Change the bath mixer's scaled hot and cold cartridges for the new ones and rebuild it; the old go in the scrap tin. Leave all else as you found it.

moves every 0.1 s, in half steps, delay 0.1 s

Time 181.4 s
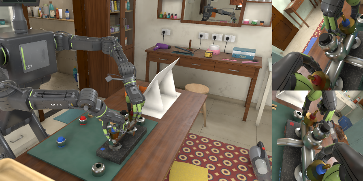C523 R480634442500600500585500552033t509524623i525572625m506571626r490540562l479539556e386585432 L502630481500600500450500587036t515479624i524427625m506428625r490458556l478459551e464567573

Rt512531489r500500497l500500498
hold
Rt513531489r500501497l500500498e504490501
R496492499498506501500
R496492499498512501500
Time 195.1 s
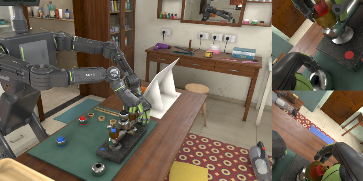C523 R500633480500600500589500454058t516511624i524584625m506584625r490541559l478540554e407578461 L513654507500600500438500578047t514484624i524422625m507422625r490457556l478458551e464577588

R497496499499464498500t499501500i500498500r500500503l500500503
R496498499500464500500m500498500r500500502l500500502
R496498499500464500500r500500502
R497498499502464499500
R497498499502464499500r500500502l501500501
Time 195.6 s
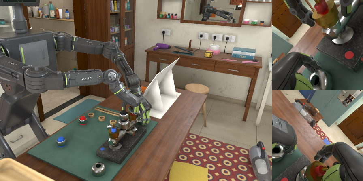C523 R500633480500600499599500488057t515511624i524583625m506583625r490541564l478540558e404578455 L513654507500600500438500578047t514484624i524422625m507422625r490457556l478458551e464577588

R499496496499464498500
R497496499499464498500r500499501
R498498501500466500500l500499501
R498498501500470500500
R498498501500476500500
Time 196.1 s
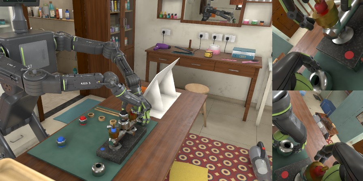C523 R501633480500600500598500521057t515511624i524583625m506583625r490540566l479539559e404580453 L513654507500600500438500578047t514484624i524422625m507422625r490457556l478458551e464577588

R495498498500488500500
R495498498
hold
hold
R497498499500498500500t500512500i500488500m500488500
R497500499500496500500
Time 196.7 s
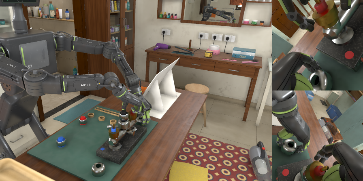C523 R500633480500600500596500529057t515511624i524583625m506583625r490540566l479539560e404581454 L513654507500600500438500578047t514484624i524422625m507422625r490457556l478458551e464577588

Rt500512500i500488500m500488500
R496498499499502498500t500499500 Lt502485498
R494498500499514498500t501512498i499495499m500496498r500500499l500501499
R489498500500528500500t502526493i498489496m500490495r500500497l501500497e495490487
R487498500501534502500t504535488i497484495m499485493e496486489
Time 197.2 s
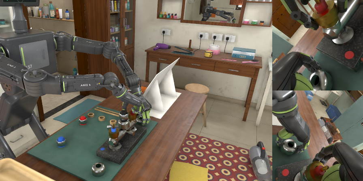C523 R500633480500600500596500526039t515518625i524572626m506571626r490540566l479539560e403581454 L513654507500600500438500578047t515484624i524422625m507422625r490457556l478458551e464577588

R489498500502532499500t506532489i497483495r500500497l501501497
R491496499502522499500t508532490i497479495m499479493r500500497l501500497
Rt511531490r500500497
Rt513530490m499477492r500500497l500500498
Rt514531490r500500497l500500498
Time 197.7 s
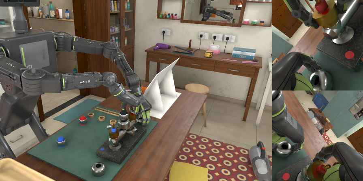C523 R500633480501600500600499505035t508523623i525573625m506574626r491540561l479539555e403579451 L513654507500600500438500578047t515485624i524423625m507422625r490457556l478458551e464577588

hold
R492498495498508501500t514531489r500501498l500501498
R491498493499512503500
R493496492501510502500t515532489
Ri496478494r499501499l500501499
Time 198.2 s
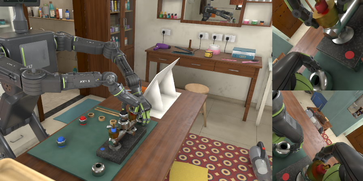C523 R499633480501600500600499503035t509523623i525573626m506574626r491540558l479540552e403579451 L513654507500600500438500578047t515485624i524423625m507422625r490457556l478458551e464577588

hold
Rt516531489r499501499l500501499
R492498495498506501500
R492498495498512501500
R493496492501516502500t516532489r500502499
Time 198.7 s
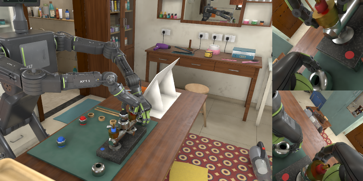C523 R499633480501600500600499501035t511523623i525573626m506574626r490541557l478542551e403579451 L513654507500600500438500579047t515485624i524423625m507422625r490457556l478458551e464577588

R493496492501512502500
hold
Rt514531489i495475493m500481493
R492496501500504500500
hold
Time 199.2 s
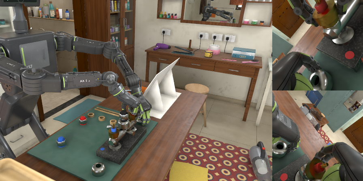C523 R499633479500600500600500495034t514524624i526575626m504571625r490543556l478542551e403579451 L513654507500600500438500578047t515485624i524423625m507422625r490457556l478458551e464577588

hold
R492496503500512500500
R493496505500520500500
hold
Rt514530489i495473492m501483493
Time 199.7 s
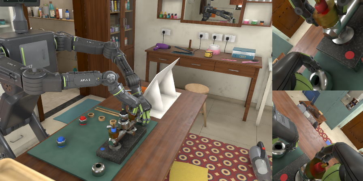C523 R499633479500600500599500489033t514524624i526575626m504570625r490543556l478542551e403578452 L513654507500600500438500578047t515485624i524423625m507422625r490457556l478458551e464577588

hold
hold
R493494505502510499500
R493494505502516499500
hold
Rm501487495
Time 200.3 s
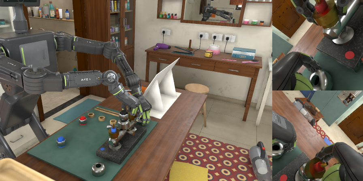C523 R499634478499600500598501482030t516526623i524574626m505567624r490543556l478542551e403578453 L513654507500600500438500578047t515485624i524423625m507423625r490457556l478458551e464577588

R498486513501502496500t509530489i497470491m501489497
hold
R497486514501500497500
R499486515t506523492i498478494m500493497
R504484518t502508498i499492499m500498499
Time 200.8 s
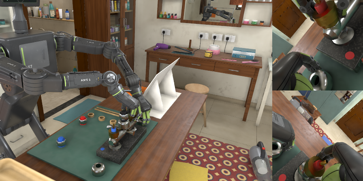C523 R499634477499600499598500480025t518528624i523573626m506562624r490543556l478542551e403579452 L513654507500600500438500578047t515485624i524423625m507423625r490457556l478458551e464577588

R509478518t500499500i500501500m500502500
R509452518t501497500i500504500m500504500
R505422515t502497500i500506500m500506500e508458504
R498400511t502487500i500515499m501517499r500498504l500499504
R489412487t500474499i500524499m501528499r500499503l500499503
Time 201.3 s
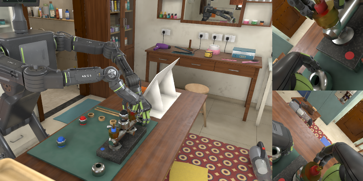C523 R500627479500600500598500480038t516520624i523577626m505569625r490543556l478542551e405574454 L513654507500600500438500578047t515484624i524422625m507422625r490457556l478458551e464577588

R474454450500494500500t499474501i500524499m501533500r500498507l501498506
R458502418500490500500t498483500i500513499m500521500r500500504l500500503
R450526403500490500500t498492499r500500504l500500503
R450530403500490500500r500500502l500500502e445516430
R452528409500490500500r500500502
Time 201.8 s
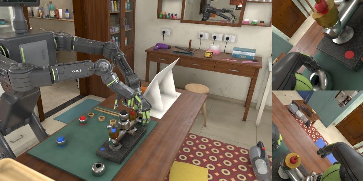C523 R492618464500600499599500486094t516493625i523602625m506602625r490541563l478540557e396572439 L513654508500600500438500578047t515485624i524423625m507422625r490457556l478458551e464578588

R452530409501490502500
R453536411501490502500r500500502l500500501
R453542411500490500500r500499501
R457548416500490500500r500499501
R457554416500492500500l501499501
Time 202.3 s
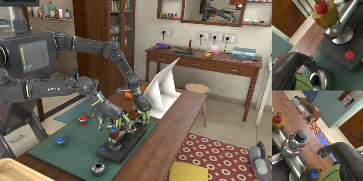C523 R480628440500600500600500495096t515491624i523602625m506602625r490541565l478540559e381577425 L513654507500600500438500578047t515485624i524422625m507422625r490457556l478458551e464578588

R458556418500492500500e459522481
R459556421500492500500
R465548432499492498500
R472538446499494498500
R484518472
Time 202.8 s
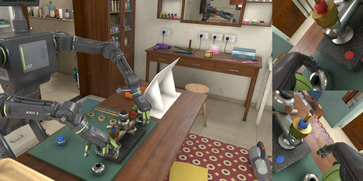C523 R469644418500600500600500504096t515491624i523602625m506602625r490540566l479539560e370584420 L513654507500600500438500578047t515485624i524423625m507422625r490457556l478458551e464577588

R493506492
hold
hold
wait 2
R499496503
R501498504
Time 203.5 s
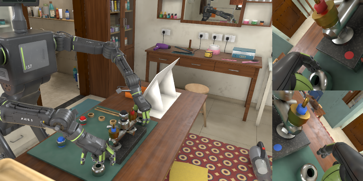C523 R467646414500600500600500505096t515491624i523602625m506602625r490540566l479539560e368586419 L513654507500600500438500578047t515485624i524422625m507422625r490457556l478458551e464577588

R501498504
hold
hold
R499518504t500513500i501488500m500489500
R501538504t500514500i501487500m500487500
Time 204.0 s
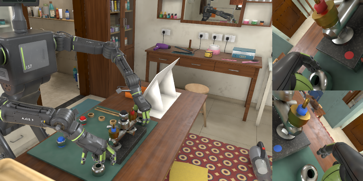C523 R467646414500600500600500505096t515491624i523602625m506602625r490540566l479539560e369586420 L513654507500600500438500578047t515484624i524422625m507422625r490457556l478458551e464577588

R501544504t500513500i500488500m500487500
R499538503500500500500t500512500i500488500m500488500
R498522501t500513500i500487500m500488500
Rt500507500m500489500
R498496501500500500500t500504500m500495500
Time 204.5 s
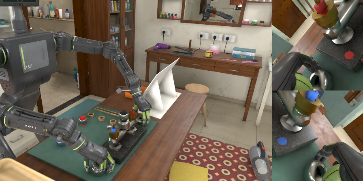C523 R468656415500600500600500505056t515511624i524582625m506583625r490540566l479539560e371591422 L513654507500600500438500578047t515485624i524423625m507422625r490457556l478458551e464577588

Rt500504500
Rt501519497i499492499m500494498r500500498l500501498
Rt502532493i498485498m500487497r500500497l501500497
Rt503534491i498483497m500485496
Ri498481497m500483496r500500497l501500497
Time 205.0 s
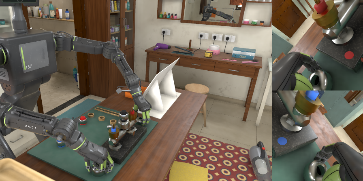C523 R468656415500600500600500505047t515516624i524578625m506578625r490540564l479539558e371591422 L513654507500600500438500578047t515485624i524423625m507422625r490457556l478458551e464577588

R499492503t502526494i498484497m500486496r500500497 L496498501
R499466504t502521496i499487498m500489498l500500498 L496472501
R502436510t501516497i499490498m500492498r500500497l500500498 L495440498e504466505
R507414525t501512498i499492499m500494499l500500498 L490412484499502498500
R514406538t501509499i499494499m500496499r500501497l500501498e512454493 L484402472500506500500
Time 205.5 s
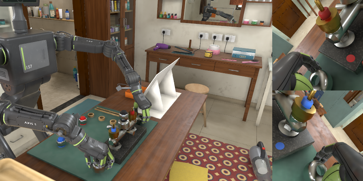C523 R468650416500600500600500505047t515516624i525577625m506577625r490540560l479539555e370588421 L513649507500600500438500578047t515484624i524422625m507422626r490457556l478458551e464574589

R517406547t501507499i499495499l500501498 L481402464500508500500
R519406548t501508499 L481400458500508500500
R520408550t501513499i499493499m500495499r499501499l500501499 L477402455500506500500e500458470
R522410554t501518497i499491499m500493498 L476408451500508500500e498454460
R527418563t501521497i499489499m500491498r500501499l500501499 L472418440500510500500
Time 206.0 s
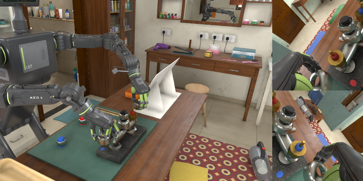C523 R474625427500600500600500505048t515514624i524577625m506577625r490541557l479541552e373576420 L508622496500600500443500582047t515484624i524422625m507422625r490457556l478458551e464562586

R530438570r500501499 L468436435501512502500
R523476558t501519497 L474474446500510500500
R514514538t501517497i498490498m500492498r500501499e523502517 L483512464500506500500
R507520519t501515498i498492499m500494499e510504509 L489520483
Rt501513498
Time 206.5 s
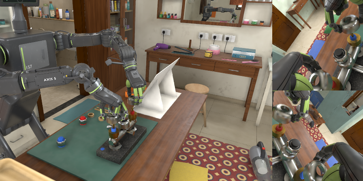C523 R480614442500600500600500505047t515515624i525577626m506577625r490542556l478542551e382570425 L502612482500600500450500587047t515484624i524422625m507422626r490457556l478458551e463557574

Rt501512499i499493499m500495499
hold
hold
Rt501513498
L499498503
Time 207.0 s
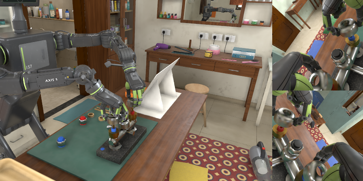C523 R481615442500600500600500505048t515515625i524577625m506577625r490543556l478542551e382570425 L502613481500600500450500587047t515484624i524422625m507422625r490457556l478458551e463558574

R498498501 L499498504
Rt501514498i499492499m501494499
Rt501515498
hold
hold
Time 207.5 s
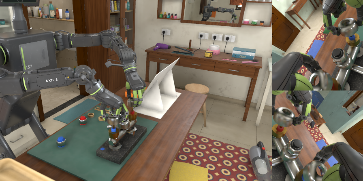C523 R481615442500600500600500505047t515515624i524577625m506577625r490543556l478542551e382570425 L502613481500600500450500587047t515484624i524422625m507422625r490457556l478458551e463558574

R497510499 L498510501
R497526499 L498526501
R497542499t501514498 L498542501
R498552501 L498552501
R499552503 L498552501
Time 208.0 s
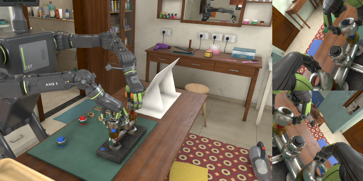C523 R481621442500600500600500505047t515515624i524577625m506577625r490543556l478542551e382573425 L502618481500600500450500587047t515484624i524422625m507422625r490457556l478458551e464561573

R499544503 L498544501t500485498
R496534501 L496534501e499512492
R498524501 L497530503e497512492
R498514501 L499518503t501482497i498509499m500508498
R498504501
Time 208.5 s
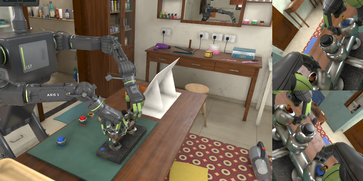C523 R481632442500600500600500505047t515515624i524577625m507577625r490543556l478542551e382579426 L502630481500600500450500587047t514485624i524423625m507423625r490457556l478458551e464566572

Lt501484498i499507500m500506499
hold
L498502501500502500500t501486498i499506500m500505499
R498504501500512500500 L498502501500512500500t501487498
R498506501500522500500 L498502501500520500500t501489498i499505499m500504499
R498506501500504500500 L501502502500504500500t501491499i499504499m501503500
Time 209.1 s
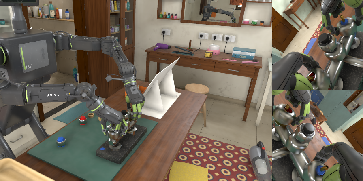C523 R481632442501600500600499501047t515515624i524577625m507577625r490543556l478542551e382579426 L502630481500600499454501589046t515484624i523423626m506423625r490457556l478458551e464567572

R498506501501484502500 L499502503500484500500
R497506499501484502500 L498500501500484500500t500489499
Rt500516498 Lt501489499i499506500m500505499
hold
Lt502491499i500505500m499504499
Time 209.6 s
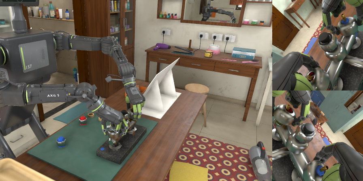C523 R481632442500600500600500505047t516515624i524577625m507577625r490543556l478542551e382580426 L502631481500600499450501587045t514483624i523423625m507423626r490457556l478458551e464567572

L500494500t502493499i500504499m499503499
L498474501502500499500t502495500i500503500m500502500l500500501
L498452501t501497500r500500502l501501502
L498442501r500501502e499468498
Re503496501 L498440501t500497499i500504499m500503499r500501503l501501502
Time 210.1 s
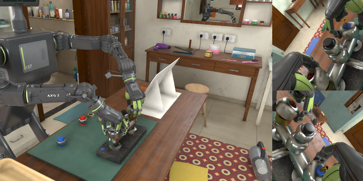C523 R481632442500600500600500505047t516515624i524577625m507576625r490543556l478542551e382580426 L502624481500600500450501587043t515482624i524424626m507424626r490457557l478459552e464565573

L498442501t500498500m499503499r500501503l500501502
L498448501r500501503l500501503
L499468503i500501500m499501500r500501503
Rt498515498 Lt499500500l501500502
Lr500500502l501500502
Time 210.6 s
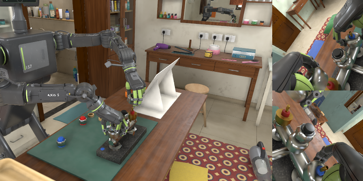C523 R481632442501600500600499505047t516515624i524577625m507577625r490543556l478542551e382579426 L502613481500600500450500587040t515481624i524426625m506426625r490459562l478460556e463558574

Lr500500502
hold
Ll500500501
L505500513500498500500r500500501
L516506539500494500500m501500500
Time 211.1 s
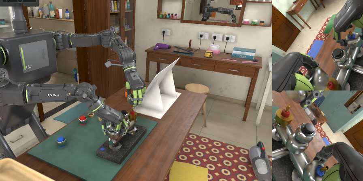C523 R481632442500600500600499505047t516514624i524577625m507577625r490543556l478542551e382579426 L502613482500600500450500587041t515482624i524426625m506426625r490459564l479460558e463558574

L525520559500490500500
L531540568500488500500
L527558565500490500500l501500501e502522542
L524574555500492500500e501526532
L521580546500492500500r500500501
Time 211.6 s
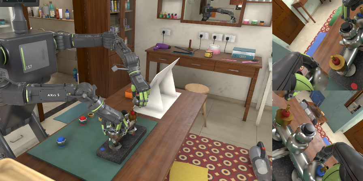C523 R481632442500600500600499505047t515514624i524577625m507577625r490543556l478542551e382579426 L509624497500600500443500582041t514482624i524426625m507426625r490459564l479460558e464561585

L519582542500492500500
L515578535500494500500t501500500
L508568523500496500500
L502556512
L499546504
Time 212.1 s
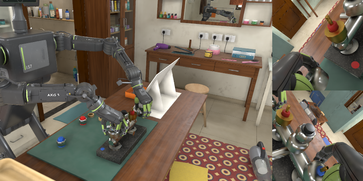C523 R481632442500600500600500505047t515514624i524577625m507577625r490543556l478542551e382579426 L514645507500600500438500579041t515482624i524426625m507426625r490459565l479460559e464572589

L498540501i499500500
L497536499
L497526499t499500500e499512485
L497510499i501500500
hold
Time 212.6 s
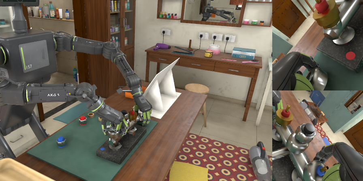C523 R481632442500600500600500505047t515514624i524577625m507577625r490543556l478542551e382578426 L514655507500600500438500579042t515482624i523426625m507426625r490459565l479460559e464577587

L498498501
Lt500499500
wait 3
L497498499
hold
hold
L496498499
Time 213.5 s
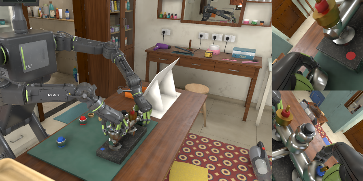C523 R481632442500600500600500505047t515515624i524577625m507577625r490543556l478542551e382578426 L514655507500600500438500579042t515482624i524425625m507426625r490459565l479460559e464577586

hold
hold
hold
Lt500501500i500499500m500499500
Lt500504500i500496500m500496500
Lt500506500i500494500m500494500
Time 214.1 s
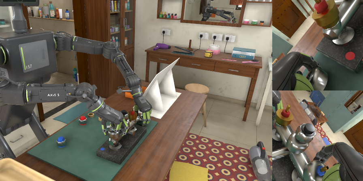C523 R481632442500600500600500505047t515515624i524577625m507577625r490543556l478542551e382578426 L514655507500600500438500579042t515483624i524425625m507425625r490459565l479460559e464577587

Rt501515498 Lt500516500i500483500m500481500
Lt500518500i500481500m499475499r500500501
Lm499475498
Lm499483498l500501501
Lm500500501
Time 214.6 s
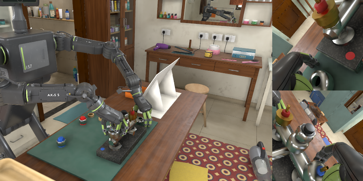C523 R481632442501600500600499505047t515514624i524577625m507577625r490543556l478542551e382578426 L514655507500600500438500579086t514502624i524404626m506397624r490459566l479460559e464577587

Lm500507501
Lm500509501
Lt501499500
hold
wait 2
L494494502t500493500i499506500m500507500
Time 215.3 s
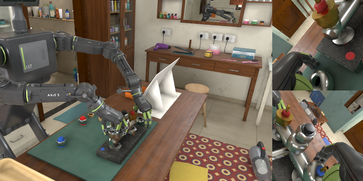C523 R481632442500600500600499505047t515514624i524577625m507577625r490543556l478542551e382578426 L514655507500600500438500579084t515502624i524403626m506403625r490459566l479461560e464577587

L491492503t500487500i499512500m500513500
L492494503500498500500t500487500m500513500
Lt500488500i500511500m500512500
Lt499500500i500502500m500503500
L497498499t500492500i500504500m500504500r500500499l500499499
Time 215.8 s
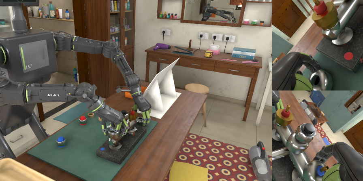C523 R481632442501600500600499505047t515514624i524577625m507577625r490543556l478542551e382578426 L513654507500600500438500578057t515489624i523416626m506417625r490459566l479461560e464577588

Lt500497500i500504500m500504500r500501500l500499500
hold
Lt500502500i500505500m501500500
Lt501486498i500505499m500505499r500500499l501500499
L498492501t502472494i499511498m500511497r500500497l501500497
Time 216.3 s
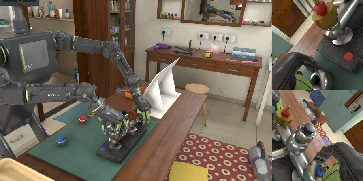C523 R481632442501600500600499505047t515515624i524577625m507577625r490543556l478542551e382578426 L513654507500600500438500578050t515486624i523421626m506421625r490460566l478460560e464577587

L497466499t503462489i499515497m499516495
L495436493t502468491m500515496r500500497
L489414483500504500500t502470492i499516497m500516496r500500497l500500498
L485404471500506500500t502474494i499515498m500514497l500500498e502452495
L483402466500506500500t502479496i499512499m500511498r500500497l500500498e503452486
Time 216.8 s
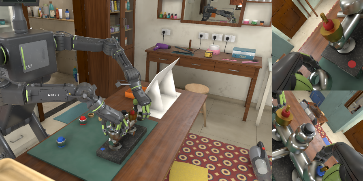C523 R481632442500600500600499505047t515514624i524577625m507577625r490543556l478542551e382578426 L512643505500600500438500579046t515482624i524421625m506422625r490460562l479460556e464571589

L482404462500506500500t501484497i499509499m500509498r500500497l501499498e501454478
L477406455500508500500t501489498i499507499m500507499l501499498
L475410449500510500500t501491499i499505499m500505499r500499497l500499498
L471420438500512500500t501492499i499504499m500504499r500499498l500500498
L469438431501512502500t501488499i499505500m500506499l500499498
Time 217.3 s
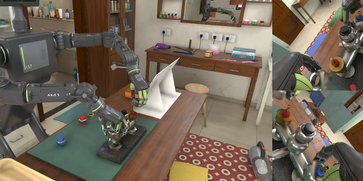C523 R481632442501600500600499505047t515515624i524577625m507577625r490543556l478542551e382578426 L507617494500600499444501583047t515484624i524421625m506422625r490460558l479459553e464559584

L473478444500508500500t501482497i499508499m500508498r500498499l500499499
L483516466500506500500t501479496i499510499m500510498
L492520484
Lr499499499
Lt501482497i499509499r499499499
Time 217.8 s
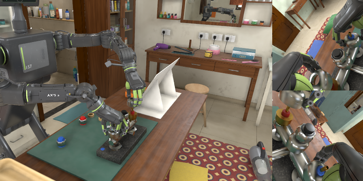C523 R481632442501600500600499505047t515514624i524577625m507577625r490543556l478542551e382578426 L502613481499600500450500587047t515483624i524421625m507422625r490458557l478458551e463558573

Lm500509498l500500499
Lt501483497
Lt501484497i499508499
L499498503m500508498
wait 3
L498510501
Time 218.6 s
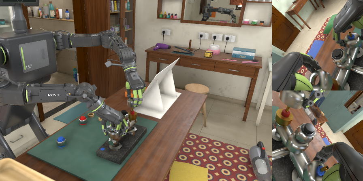C523 R481632442501600500600499505047t515515624i524577625m507577625r490543556l478542551e382578426 L502612481500600500450500587047t515484624i524421625m507422625r490457556l478458551e463558574

L499524503e501508491
L499540503
L498546501
L498550501
L498544501
